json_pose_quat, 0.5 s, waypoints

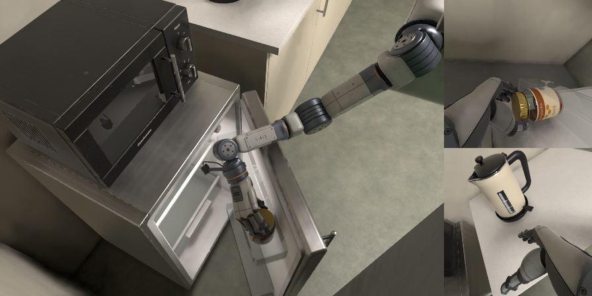R 499 -85 1037, 28 73 -63, 68 -61 -41, 96, tips 15 -12 123, 21 106 124, 4 106 125, -13 107 122, -28 104 102. L 249 578 755, -64 -18 -75, 28 -96 0, 56, tips 15 -16 124, 21 -88 128, 4 -87 126, -12 -85 122, -27 -87 109. Camera 130 900 1608, 32 -46 -83, -87 -48 -7
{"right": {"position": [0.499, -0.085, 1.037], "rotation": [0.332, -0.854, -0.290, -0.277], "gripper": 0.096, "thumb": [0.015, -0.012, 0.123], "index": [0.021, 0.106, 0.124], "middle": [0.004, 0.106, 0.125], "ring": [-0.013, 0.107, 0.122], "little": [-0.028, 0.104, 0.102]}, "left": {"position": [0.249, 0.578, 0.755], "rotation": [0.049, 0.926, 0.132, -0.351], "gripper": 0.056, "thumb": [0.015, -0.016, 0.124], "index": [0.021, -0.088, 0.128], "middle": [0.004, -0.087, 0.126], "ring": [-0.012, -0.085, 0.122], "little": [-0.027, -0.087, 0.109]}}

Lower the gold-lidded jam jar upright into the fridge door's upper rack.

{"left": {"rotation": [0.048, 0.926, 0.133, -0.351], "gripper": 0.042, "thumb": [0.015, -0.051, 0.114], "index": [0.020, -0.076, 0.128], "middle": [0.005, -0.064, 0.121], "ring": [-0.012, -0.084, 0.122]}}
